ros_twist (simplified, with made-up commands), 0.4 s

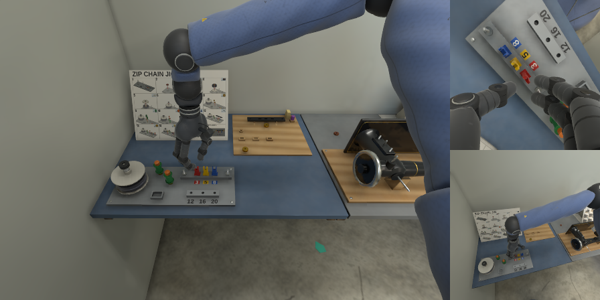R 639 50 96, -6 2 -100, -67 74 6, 24, tips 0 -25 176, 15 23 178, -15 20 177. Base. Head -5 43. Camera 140 -10 596, 73 -6 -68, -9 -100 0

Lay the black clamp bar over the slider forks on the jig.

twist: {linear: {x: 0.097, y: -0.113, z: 0.149}, angular: {x: 0.01, y: -0.02, z: 0.21}}
gripper: {position: 0.039}
thumb: {thumb_x: 0.000, thumb_y: -0.001, thumb_z: 0.003}
index: {index_x: 0.000, index_y: 0.000, index_z: 0.000}
middle: {middle_x: 0.000, middle_y: 0.000, middle_z: 0.000}
cmd_vel: {linear: {x: 0.000, y: 0.000}, angular: {z: 0.000}}
head: {pan: 0.00, tilt: 0.00}
